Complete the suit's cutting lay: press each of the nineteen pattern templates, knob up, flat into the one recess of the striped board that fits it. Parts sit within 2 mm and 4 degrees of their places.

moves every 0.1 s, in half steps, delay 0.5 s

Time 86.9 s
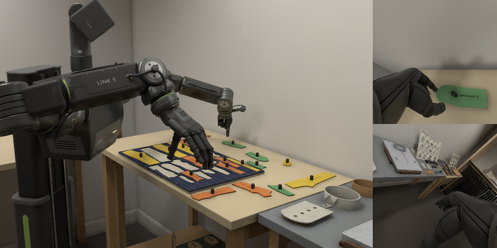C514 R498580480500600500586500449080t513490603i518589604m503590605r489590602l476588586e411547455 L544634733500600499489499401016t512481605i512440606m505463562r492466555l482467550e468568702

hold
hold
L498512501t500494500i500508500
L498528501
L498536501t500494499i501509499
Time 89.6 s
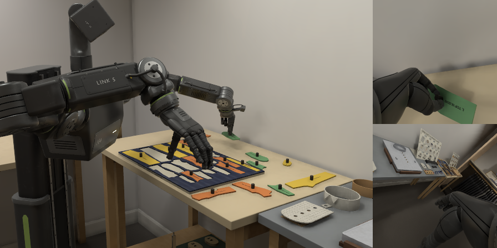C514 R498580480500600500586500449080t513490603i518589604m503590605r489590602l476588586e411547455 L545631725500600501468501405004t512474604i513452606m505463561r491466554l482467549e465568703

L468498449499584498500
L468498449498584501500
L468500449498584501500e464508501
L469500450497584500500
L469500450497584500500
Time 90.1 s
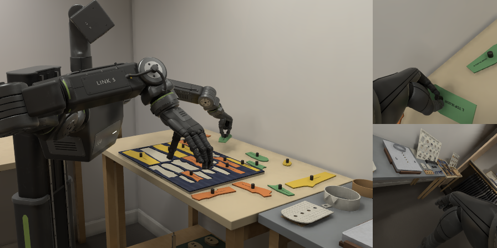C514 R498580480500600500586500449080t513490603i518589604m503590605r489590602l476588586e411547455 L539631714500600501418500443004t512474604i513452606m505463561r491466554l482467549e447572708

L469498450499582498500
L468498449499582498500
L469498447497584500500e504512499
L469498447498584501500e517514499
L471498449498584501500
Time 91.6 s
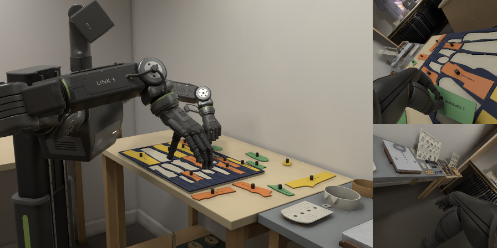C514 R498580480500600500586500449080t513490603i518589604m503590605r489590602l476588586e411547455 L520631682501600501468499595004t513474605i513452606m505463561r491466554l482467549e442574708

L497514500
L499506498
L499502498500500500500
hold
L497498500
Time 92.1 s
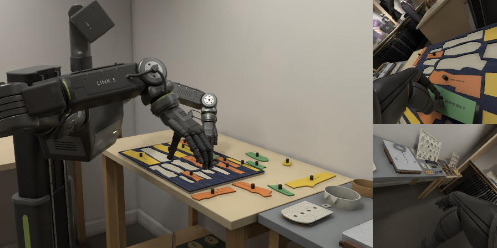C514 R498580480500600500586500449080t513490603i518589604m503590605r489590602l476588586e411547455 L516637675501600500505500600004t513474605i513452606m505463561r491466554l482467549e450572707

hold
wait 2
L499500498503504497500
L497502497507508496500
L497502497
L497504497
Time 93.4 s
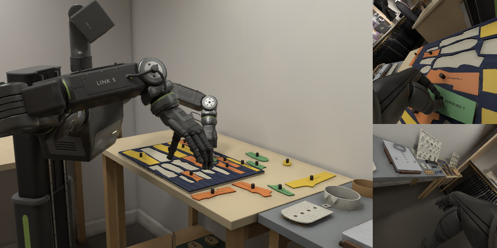C514 R498580480500600500586500449080t513490603i518589604m503590605r489590602l476588586e411547455 L516640675502600503509497600004t513474605i513452606m505463561r491466554l482467549e451572707

hold
Lt500499500i500501500
L498498501t500499500i500499500
Lt500501500
L500494500t500502500i500498500
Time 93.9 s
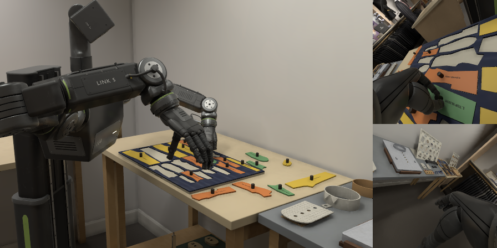C514 R498580480500600500586500449080t513490603i518589604m503590605r489590602l476588586e411547455 L516642675502600503509497600004t513474605i513452606m505463561r491466554l482467549e452572707

L499484498t500503500i500498500
L501472494t500503500i499497500
L513460479500498500500t500507500i499490500m500500501r500500501l500500501
L531456456500494500500t500505500
L558466426499490498500t500502500m500500501
L576480403499486498500m500500501
L586490390497484500500
L588494383497484500500
L588496383497484500500
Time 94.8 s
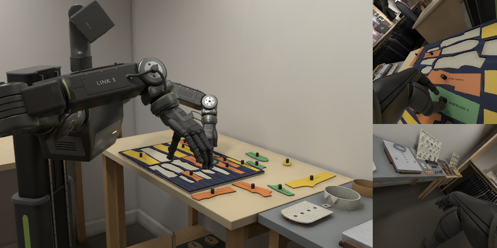C514 R498580480500600500586500449080t513490603i518589604m503590605r489590602l476588586e411547455 L516639674502600503509497600008t513478605i513449606m505463561r491466554l482467549e451572707

L588498383497482500500e606484433
L588500383499482498500e604486425
L588500383499482498500e596488418
L589500385497484497500e589492410
L589498385497484497500
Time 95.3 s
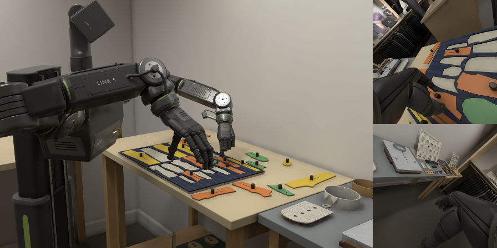C514 R498580480500600500586500449080t513490603i518589604m503590605r489590602l476588586e411547455 L533633654501600503499497600016t513481605i513441606m505463562r491467555l482467550e469568701

L589498385497482497500
L587498386499482498500
L579504395499484498500
L568508410499488498500
L546516439499490498500e530518420
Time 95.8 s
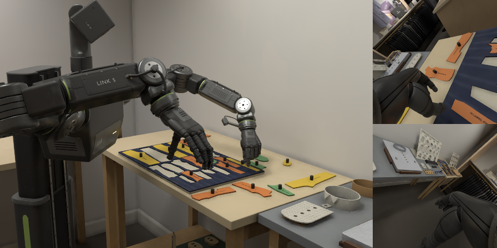C514 R498580480500600500586500449080t513490603i518589604m503590605r489590602l476588586e411547455 L551633630500600502487498599016t513481605i513441606m505463562r491467555l482467550e491565684

L525520464
L510516487
hold
hold
hold
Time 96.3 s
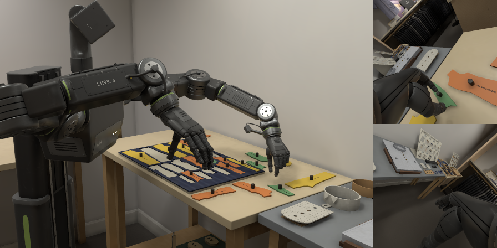C514 R498580480500600500586500449080t513490603i518589604m503590605r489590602l476588586e411548455 L572634604499600501475499597016t513481605i513441606m505463562r491467555l482467550e506568661

hold
hold
hold
hold
L498498504
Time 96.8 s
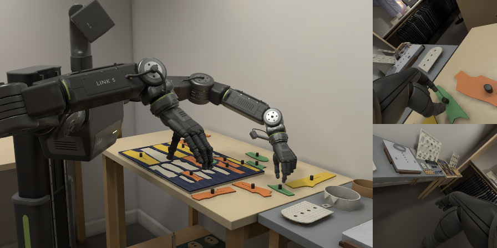C514 R498580480500600501586500449080t513490603i518589604m503590605r489590602l476588586e411547455 L575637599499600500472500596016t513481605i513441606m505463562r491467555l482467550e509570654

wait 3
L498514501499500498500t500496500i500504500
L500530500t500494500i500506500
L499538498t500494500i500506500
L498534501t500495500i501507500
L497520500t500495500i501507500
Lt500495500i501507500
Lt500494500i501507500
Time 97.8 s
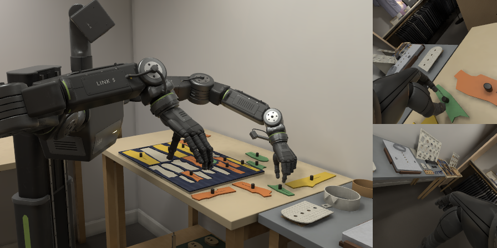C514 R498580480500600501586500449080t513490603i518589604m503590605r489590602l476588586e411547455 L576637600500600500472500596015t513480605i513441606m505463562r491467555l482467550e509570654

Lt500497499i500504499
Lm500500499r500500499l500500499
hold
L498500501m500500498
L497498503
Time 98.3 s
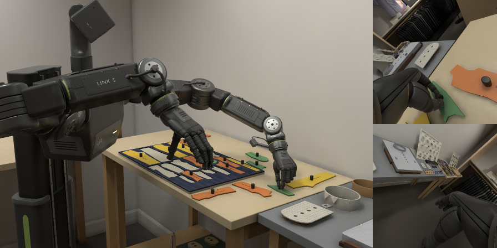C514 R498580480500600501586500449080t513490603i518589604m503590605r489590602l476588586e411547455 L576644599500600500472500596003t513473605i513451606m505463562r491467555l482467550e509574653

L497484503
L495468504
L482448510
L461438519500498500500
L428444536e465436583
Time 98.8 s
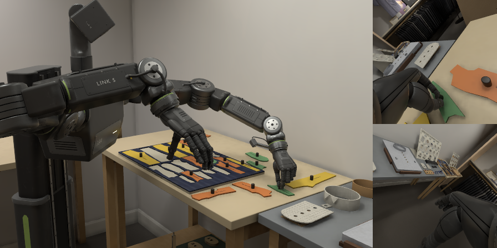C514 R498580480500600501586500449080t513490603i518589604m503590605r489590602l476588586e411547455 L576644599500600500472500596002t512473605i513452606m505463561r491467554l482467549e509575653

L401458550500496500500
L381476560498494501500
L372486562e421482615
L370494563500496503500e415504607
L370498563500496503500e407516601
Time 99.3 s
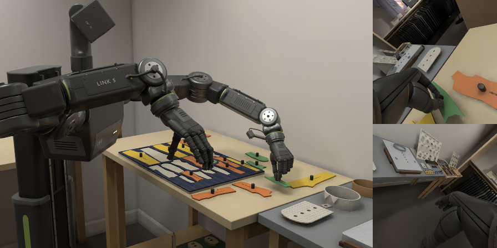C514 R498580480500600501586500449080t513490603i518589604m503590605r489590602l476588586e411547455 L573636601501600500472500596002t512473605i513451606m505463560r491467554l482467549e507569658

L370500563500496503500e396530597
L369500562500496503500
L370504563500494503500
L376508561
L394520551500496503500
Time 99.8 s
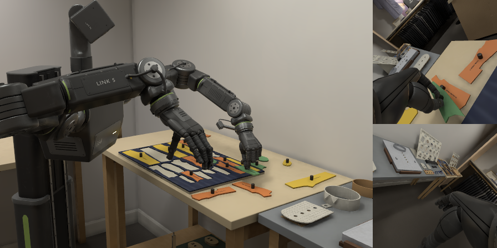C514 R498580480500600501586500449080t513490603i518589604m503590605r489590602l476588586e411547455 L546631614501600500468500595002t512473605i513451606m505463560r491467554l482467549e492560683

L418532539
L449538524
L476534512501500502500
L493524504
L497516500
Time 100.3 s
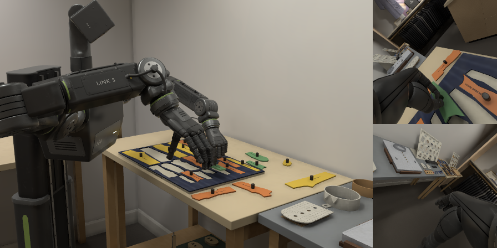C514 R498580480500600501586500449080t513490603i518589604m503590605r489590602l476588586e411547455 L518631628501600499464501593002t512473605i513451606m505463560r491467554l482467549e466568702

hold
hold
hold
L498502501498500501500
L500506503497500503500
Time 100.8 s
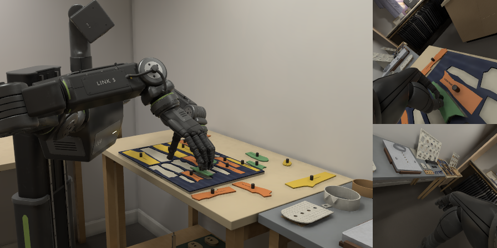C514 R498580480500600501586500449080t513490603i518589604m503590605r489590602l476588586e411547455 L510639632500600500463500593002t512473605i513451606m505463560r491467554l482467549e456571706

L500508503497500503500
L498508501
L497508500
L499508498
L499506498
L498504501
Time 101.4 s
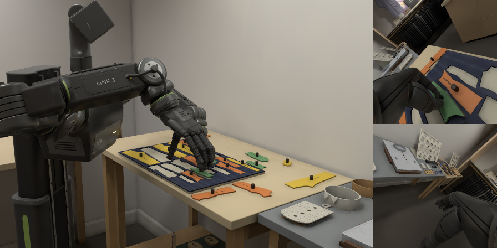C514 R498580480500600501586500449080t513490603i518589604m503590605r489590602l476588586e411547455 L510640632499600499463501593002t512473605i513451606m505463560r491467554l482467549e456571706

hold
hold
hold
Lt500499500i500501500
L498498501t500501500i500501500
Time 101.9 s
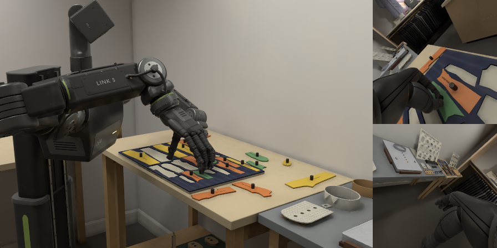C514 R498580480500600500586500449080t513490603i518589604m503590605r489590602l476588586e411547455 L510642632499600498463501593002t512472605i513451606m505463560r491467554l482467549e457571706

Li500499500
L499496498t500502500i500498500
L497484500t500502500i500498500
L501472502500498500500t500503500i499497500
L522460511500486500500t500508500i499491499m500500501
L548458520500470500500t500507500r500500501l500500501
L583466535500448500500t500504499m500500501
L609478544501432502500t500501500i500497500m500500501l501500501
L626490552503424500500
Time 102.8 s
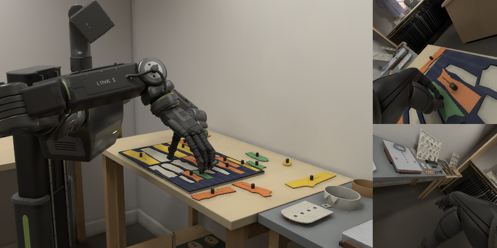C514 R498580480500600500586500449080t513490603i518589604m503590605r489590602l476588586e411547455 L510641632499600498463501593005t512474605i513450606m505463560r491467554l482467549e457571706

L630494553503420500500
L630498553503418497500
L630498553503418497500
L630498553503418497500
L631498555503418497500e586484447
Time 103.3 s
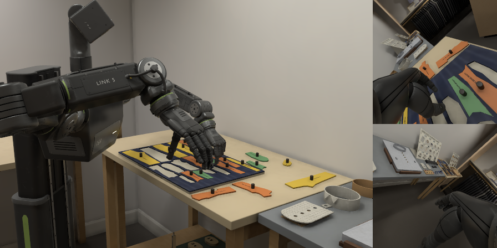C514 R498580480500600500586500449080t513490603i518589604m503590605r489590602l476588586e411547455 L523634637498600498440500580016t512481604i512441605m505463561r491467555l482467550e458570705

L631498555503418497500e590484439
L631496555503420495500e593490428
L630498553505420496500e596496413
L629498552505420496500
L616502546503426497500
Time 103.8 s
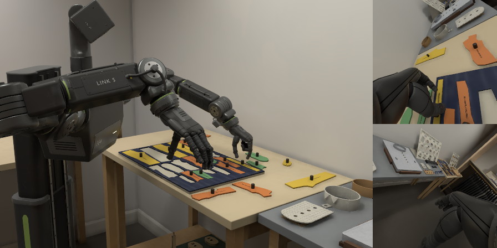C514 R498580480500600500586500449080t513490603i518589604m503590605r489590602l476588586e411547455 L552633649498600499405498530016t512481605i513441606m505463562r491467555l482467550e473567699

L600506539503436497500
L567514528503456497500
L538520515503474497500
L514516507
hold
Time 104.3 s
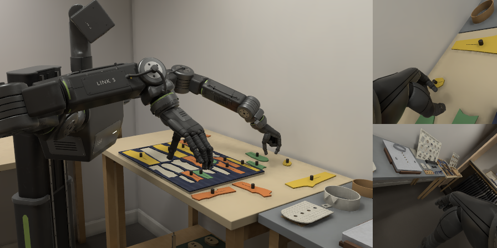C514 R498580480500600500586500449080t513490603i518589604m503590605r489590602l476588586e411547455 L579633661498600499403498475016t512481605i513441606m505463562r491467555l482467550e493566683

L498502501
L497500500502500499500
hold
hold
L497514500t500495500i500504500
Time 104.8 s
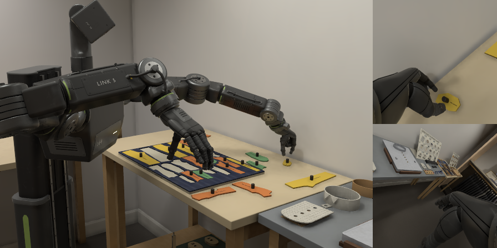C514 R498580480500600500586500449080t513490603i518589604m503590605r489590602l476588586e411547455 L597636667499600499419498441016t512481605i513441606m505463562r491467555l482467550e505572664

L497530500502500499500t500493500i500506500
L499538498t500493500i500506500
L498532501t500494500i500506500
L497520500t501494500i501506500
Lt500494500i501506500
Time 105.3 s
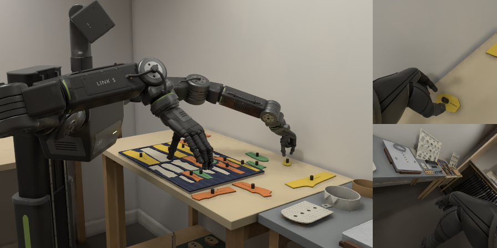C514 R498580480500600501586500449080t513490603i518589604m503590605r489590602l476588586e411547455 L597637667500600500419500441016t512481605i513441606m505463562r491467555l482467550e505572664

Lt500494500i501507500
Lt500497499i500503499
Lm500500499r500500499l500500499
hold
hold
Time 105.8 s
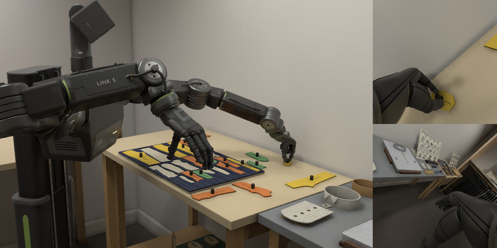C514 R498580480500600501586500449080t513490603i518589604m503590605r489590602l476588586e411547455 L597643667500600501419500441004t512472605i513449606m505463562r491467555l482467550e506576662

hold
hold
hold
L497498500
hold
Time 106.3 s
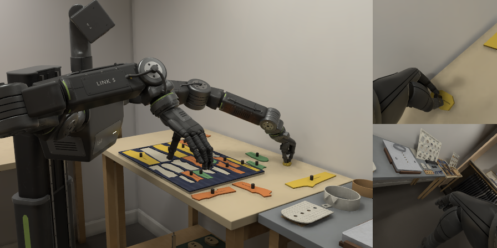C514 R498580480500600501586500449080t513490603i518589604m503590605r489590602l476588586e411547455 L597644667500600501419501441002t512471605i513450606m505463561r491467555l482467549e506576662

hold
L497484500
L494466499500502500500
L483446496500510500500
L467438491500522500500e470446564
L441444482500544500500
L416458474498562501500
L401476468498574501500
L395486467498578501500
L394494466498580501500
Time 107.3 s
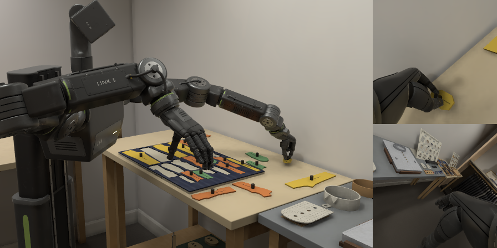C514 R498580480500600501586500449080t513490603i518589604m503590605r489590602l476588586e411547455 L597640667500600501419501441002t512471605i513450606m505463561r491467554l482467549e504573665

L395498465498580501500
L395500465497580503500
L395498465498580504500
L395498465498580501500
L395498465498582501500
